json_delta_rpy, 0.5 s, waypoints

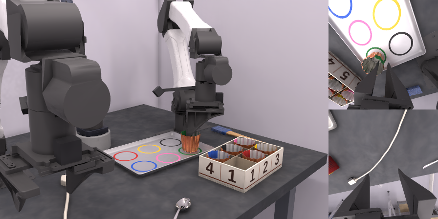R 398 -293 121, -3 -1 -100, -3 100 -1, 75. L 177 205 48, 6 -7 -100, -74 66 -9, 22. Camera 878 -463 386, -74 61 -27, 64 77 0

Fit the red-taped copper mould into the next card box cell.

{"right": {"position": {"x": 0.0, "y": 0.1, "z": 0.0}}, "left": {"position": {"x": 1.1, "y": -1.7, "z": 13.6}, "rotation": {"roll": -2.1, "pitch": -5.0, "yaw": -0.2}}}
